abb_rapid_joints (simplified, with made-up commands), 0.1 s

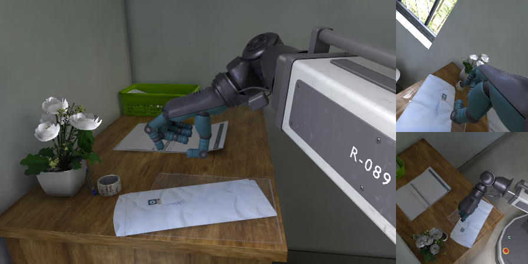R joints 68 98 18 51 -85 -76, 388 -420 847, 27 4 -96, 95 14 28, 20, tips 16 21 105, 17 75 105, 7 36 87, -9 31 78, -18 32 70. Torso joints 436. Camera 269 68 1082, 14 -92 -36, -99 -14 -2
MoveAbsJ [68.4,98.4,17.6,51.3,-84.8,-75.6], v10, fine, tool0;
g_MoveTo 20.2;
Set_thumb [16.4,20.6,105.1];
Set_index [17.0,75.4,105.5];
Set_middle [6.7,36.3,86.7];
Set_ring [-8.6,31.4,78.3];
Set_little [-18.0,32.1,70.4];
Set_torso [436.1];

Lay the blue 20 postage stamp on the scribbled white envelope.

Stop;
